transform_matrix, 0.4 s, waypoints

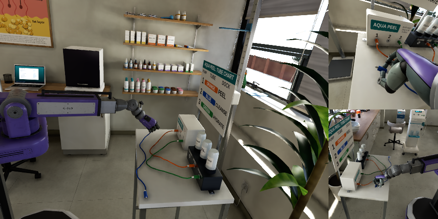R 735 -48 918, 32 25 -92, 60 -80 -1, 0, tips 17 36 104, 20 57 103, 7 33 70, -7 29 63, -17 31 56. Base. Camera 172 -1052 1523, 50 79 -37, 86 -50 9
matrix: 0.735 0.598 0.320 0.735 0.545 -0.802 0.246 -0.048 0.403 -0.006 -0.915 0.918; gripper: 0.000; thumb: 0.017 0.036 0.104; index: 0.020 0.057 0.103; middle: 0.007 0.033 0.070; ring: -0.007 0.029 0.063; little: -0.017 0.031 0.056
base: 0.000 0.000 0.000

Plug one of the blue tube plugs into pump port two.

matrix: 0.864 0.333 0.377 0.755 0.304 -0.943 0.136 -0.078 0.401 -0.003 -0.916 0.920; thumb: 0.020 0.054 0.090; index: 0.023 0.041 0.091; ring: -0.008 0.028 0.063; little: -0.016 0.031 0.057
